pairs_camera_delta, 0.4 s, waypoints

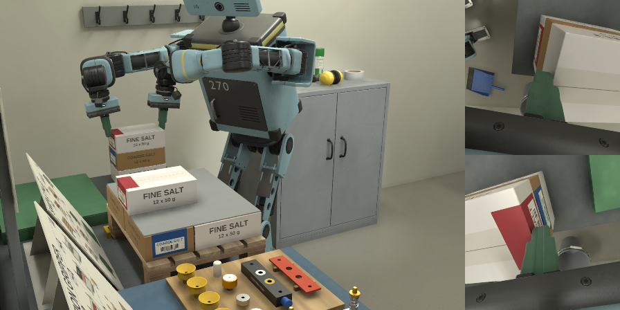R -441 -77 1855, 14 93 35, -90 26 -34, 0. L -262 -107 1938, -11 96 25, -90 0 -43, 0. Base. Camera 1453, -1 -95 -31

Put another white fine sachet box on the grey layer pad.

R: position x=+10 y=-1 z=+4 rotation rx=+0.0 ry=+0.0 rz=-0.2 | L: position x=-10 y=+1 z=-5 rotation rx=-0.1 ry=+0.0 rz=+0.2 grip=+1 | base forward=+0 left=+0 turn_left=+0.0
